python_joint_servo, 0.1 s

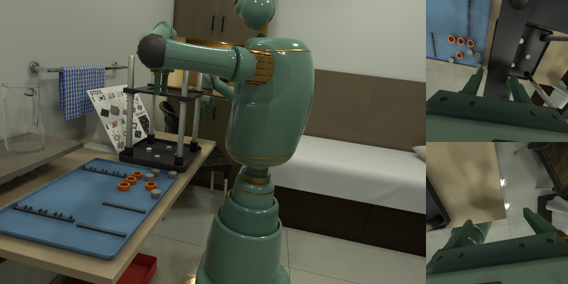R joints 7 45 1 131 160 163 137, 330 -347 899, 0 0 -100, 0 -100 0, 110. L joints 98 33 -78 113 -129 127 34, 418 117 1073, 0 0 -100, -2 -100 0, 58. Torso joints 329. Base. Camera 24 1171 1231, 15 -94 -29, -98 -19 11
right.servo_j([0.118, 0.784, 0.019, 2.287, 2.789, 2.846, 2.399])
right.gripper.move(0.110)
left.servo_j([1.716, 0.583, -1.353, 1.970, -2.253, 2.216, 0.588])
left.gripper.move(0.058)
torso.move(0.329)
base.move(0.000, 0.000, 0.000)

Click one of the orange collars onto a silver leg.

left.servo_j([1.739, 0.584, -1.349, 1.963, -2.238, 2.230, 0.577])
